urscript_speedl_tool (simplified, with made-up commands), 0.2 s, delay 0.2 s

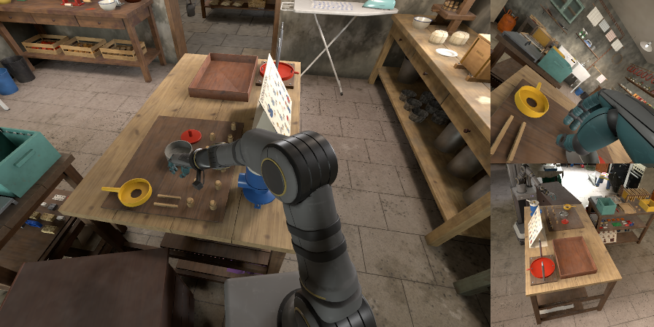R -221 579 465, -32 94 12, -84 -34 41, 16, tips 13 25 105, 17 53 106, 4 54 105. Base. Head -6 49. Camera 741, 0 75 66, 100 0 0

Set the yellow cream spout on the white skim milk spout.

speedl(in_tool([0.028, 0.142, 0.187, -0.13, 0.18, -0.52]), a=5)
rq_move(205)
set_thumb([0.000, 0.000, 0.000])
set_index([0.000, 0.000, 0.000])
set_middle([0.000, 0.000, 0.000])
set_base([0.000, 0.000, 0.00])
set_head([0.00, 0.00])
